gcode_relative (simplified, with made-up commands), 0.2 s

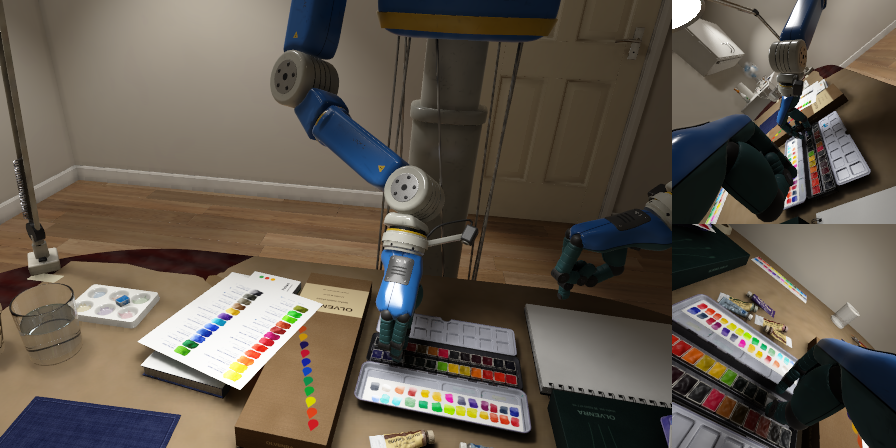R 492 -41 32, 1 5 -100, 98 -19 0, 6, tips 15 32 125, 16 62 126, 6 43 74. L 459 170 141, 7 -25 -97, -26 93 -26, 0, tips 21 -44 80, 18 -48 125, 7 -44 75. Camera 1055 -31 506, -88 -17 -45, -20 98 3

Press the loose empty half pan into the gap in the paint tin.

T1 G91 G1 X-2.5 Y-4.1 Z18.4 A0.0 B0.0 C0.0 S15.5
T1 M100 (thumb) -0.1 -10.7 -0.1
T1 M100 (index) -0.9 9.7 -0.2
